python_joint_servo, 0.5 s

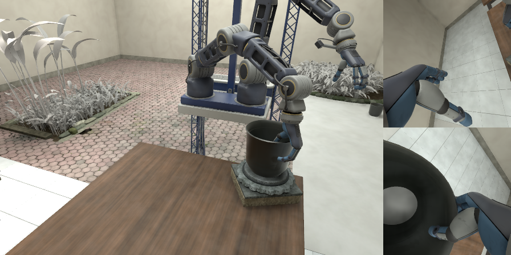R joints -39 58 14 59 -21 56 -17, 657 302 216, -3 -53 -85, 33 79 -51, 36, tips 17 13 105, 17 64 106, 1 58 105, -10 55 102. L joints 40 -2 -32 125 39 31 -63, 388 487 400, 0 0 -100, -79 -61 0, 81, tips 13 10 103, 18 -89 104, 3 -89 105, -11 -90 102. Torso joints 577. Camera 1403 287 639, -84 -33 -44, -37 93 1
right.servo_j([-0.683, 1.006, 0.249, 1.026, -0.360, 0.985, -0.292])
right.gripper.move(0.036)
right.move_thumb(0.017, 0.013, 0.105)
right.move_index(0.017, 0.064, 0.106)
right.move_middle(0.001, 0.058, 0.105)
right.move_ring(-0.010, 0.055, 0.102)
left.servo_j([0.691, -0.042, -0.556, 2.187, 0.676, 0.536, -1.103])
left.gripper.move(0.081)
left.move_thumb(0.013, 0.010, 0.103)
left.move_index(0.018, -0.089, 0.104)
left.move_middle(0.003, -0.089, 0.105)
left.move_ring(-0.011, -0.090, 0.102)
torso.move(0.577)

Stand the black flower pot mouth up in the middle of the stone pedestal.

right.servo_j([-0.674, 0.905, 0.265, 1.023, -0.339, 1.088, -0.312])
right.gripper.move(0.081)
right.move_thumb(0.013, -0.012, 0.104)
right.move_index(0.018, 0.089, 0.104)
right.move_middle(0.003, 0.090, 0.105)
right.move_ring(-0.010, 0.090, 0.102)
